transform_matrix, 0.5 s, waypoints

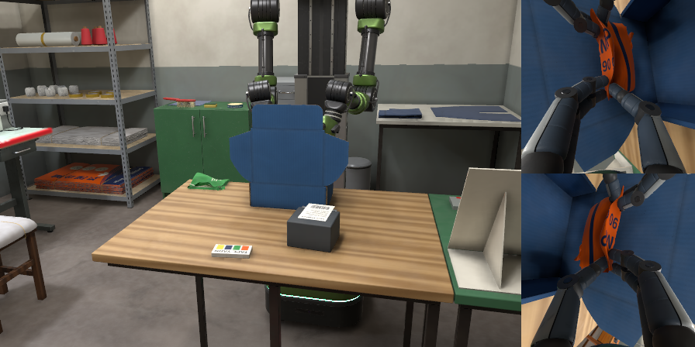R 646 -57 986, 75 47 -47, 40 25 88, 0, tips 0 -6 147, 12 8 148, -12 9 148. L 647 45 988, 74 -47 -47, -40 26 -88, 0, tips 0 8 147, 12 -8 147, -12 -8 148. Base. Camera 2037 257 1344, -92 -24 -30, -25 97 -2
right matrix: -0.529 0.403 0.747 0.646 0.849 0.248 0.467 -0.057 0.003 0.881 -0.474 0.986; gripper: 0.000; thumb: 0.000 -0.006 0.147; index: 0.012 0.008 0.148; middle: -0.012 0.009 0.148
left matrix: -0.535 -0.400 0.744 0.647 -0.845 0.256 -0.470 0.045 -0.003 -0.880 -0.474 0.988; gripper: 0.000; thumb: 0.000 0.008 0.147; index: 0.012 -0.008 0.147; middle: -0.012 -0.008 0.148
base: 0.000 0.000 0.000

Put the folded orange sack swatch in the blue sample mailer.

right matrix: -0.589 0.625 0.513 0.663 0.804 0.386 0.453 -0.057 0.085 0.679 -0.729 0.901; thumb: 0.000 0.010 0.139; index: 0.012 -0.005 0.142; middle: -0.012 -0.005 0.142
left matrix: -0.595 -0.623 0.508 0.663 -0.799 0.392 -0.456 0.046 0.084 -0.677 -0.731 0.903; thumb: 0.000 -0.010 0.138; index: 0.012 0.005 0.141; middle: -0.012 0.007 0.141
